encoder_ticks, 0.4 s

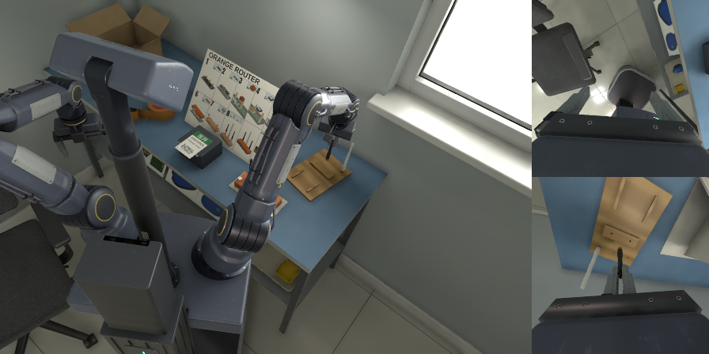R joints -4 32 -42 85 9 48 -20, 509 -452 153, 20 -6 -98, 29 96 0, 7. L joints -8 -11 -14 125 -25 66 29, 279 299 213, 0 0 -100, 41 -91 0, 110. Torso joints 486. Base. Camera -443 -239 1119, 62 0 -79, 11 -99 8
2007,2412,1569,3010,2152,2592,1823,7,1957,1919,1893,3475,1763,2795,2377,110,486,0,0,2048

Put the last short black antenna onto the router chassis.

2079,2297,1719,3116,2091,2619,1381,0,1957,1921,1893,3475,1764,2794,2377,110,486,0,0,2048
